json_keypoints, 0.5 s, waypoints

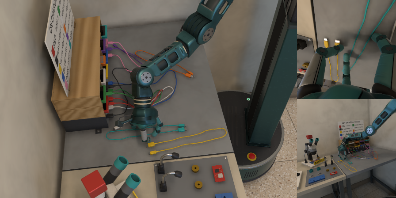R 397 445 24, -11 6 -99, -3 -100 -6, 59, tips 0 -18 153, 68 39 152, -16 9 153. Base. Camera 245 1081 1058, 13 -61 -78, -99 -14 -6
{"arm": {"points": [409.3, 437.3, 143.3, 397.9, 484.6, 26.6, 395.3, 405.4, 21.8], "thumb": [0.0, -17.6, 152.9], "index": [67.8, 39.1, 152.4], "middle": [-15.7, 9.1, 152.7]}, "base": [0.0, 0.0, 0.000]}

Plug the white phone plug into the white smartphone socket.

{"arm": {"points": [395.3, 460.5, 145.9, 384.4, 508.0, 29.3, 381.9, 429.1, 24.2], "thumb": [0.0, -17.4, 152.9], "index": [67.8, 39.0, 152.3], "middle": [-15.8, 8.8, 151.9]}, "base": [0.1, 0.0, 0.000]}
